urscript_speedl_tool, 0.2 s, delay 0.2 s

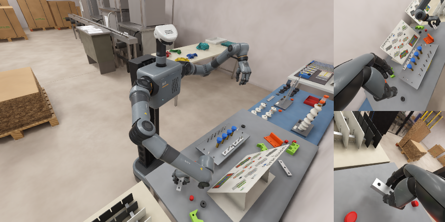R 96 840 446, 0 100 0, -95 0 30, 18, tips 16 31 123, 25 65 124, 6 65 124, -13 42 57. L 522 489 994, 1 100 0, -20 0 98, 32, tips 17 -22 123, 26 -71 124, 6 -71 125, -13 -40 66. Base. Camera 898, 1 61 79, 100 -2 0

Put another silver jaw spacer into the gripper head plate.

speedl(in_tool([-0.081, -0.027, -0.112, 0.00, 0.00, 0.13]), a=5) # right
rq_move(246) # right
set_thumb([0.000, 0.000, 0.000]) # right
set_index([0.000, 0.000, 0.000]) # right
set_middle([0.000, 0.000, 0.000]) # right
set_ring([0.000, 0.000, 0.000]) # right
speedl(in_tool([0.000, 0.000, 0.000, 0.00, 0.00, 0.00]), a=5) # left
rq_move(169) # left
set_thumb([0.000, 0.000, 0.000]) # left
set_index([0.000, 0.000, 0.000]) # left
set_middle([0.000, 0.000, 0.000]) # left
set_ring([0.000, 0.000, 0.000]) # left
set_base([0.000, 0.000, 0.00])
